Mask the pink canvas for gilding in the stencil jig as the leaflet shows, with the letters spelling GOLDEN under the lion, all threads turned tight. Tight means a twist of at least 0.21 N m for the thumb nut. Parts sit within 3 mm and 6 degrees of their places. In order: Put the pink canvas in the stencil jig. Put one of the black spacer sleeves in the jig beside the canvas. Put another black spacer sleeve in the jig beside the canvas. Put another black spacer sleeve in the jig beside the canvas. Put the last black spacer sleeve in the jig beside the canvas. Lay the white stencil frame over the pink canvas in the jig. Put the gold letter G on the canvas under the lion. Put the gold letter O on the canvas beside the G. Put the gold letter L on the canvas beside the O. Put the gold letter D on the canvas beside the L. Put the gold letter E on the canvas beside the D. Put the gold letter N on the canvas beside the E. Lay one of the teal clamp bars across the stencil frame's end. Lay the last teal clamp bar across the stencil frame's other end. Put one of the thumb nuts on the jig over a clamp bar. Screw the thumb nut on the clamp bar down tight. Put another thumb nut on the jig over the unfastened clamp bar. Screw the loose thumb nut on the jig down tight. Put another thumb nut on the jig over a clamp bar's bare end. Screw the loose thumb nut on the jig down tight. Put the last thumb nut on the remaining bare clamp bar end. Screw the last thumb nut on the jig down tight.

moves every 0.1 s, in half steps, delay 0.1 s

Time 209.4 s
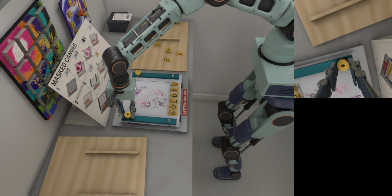C552 R470681372500600500401500514029e544574403

R500510500
R497508501
R497506501
R498502499
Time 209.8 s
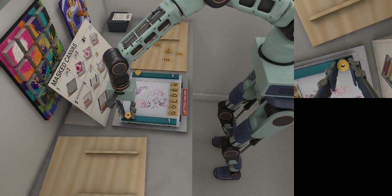C552 R470682372500600500401500514029e543575403

hold
hold
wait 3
R497502501500542500500
R497502501500584500500
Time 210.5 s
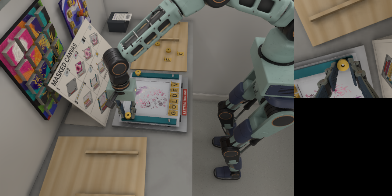C552 R470682372500600500402500518029e543575402

R497500501500600500500
R497500501500602500500
R497500501500602500500
R497500501500604500500
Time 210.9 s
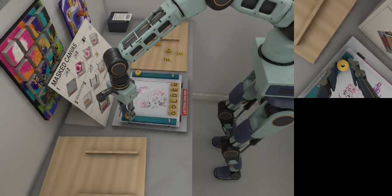C552 R470682372501600500439501579029e545574397

R497500501500604500500
R497500501500604500500
R497500501500602500500
R497500501502602501500
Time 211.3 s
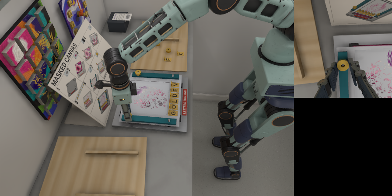C552 R470682372501600499511501599029e546574392

R497500501502602501500
R497500501502602501500
R497500501500602500500
R496500502500604500500
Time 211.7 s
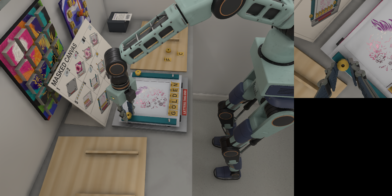C552 R470682372500600499576500565029e548574388

R498500503503604499500
R499500502503602499500
R499500502503604499500
R499500502500602500500
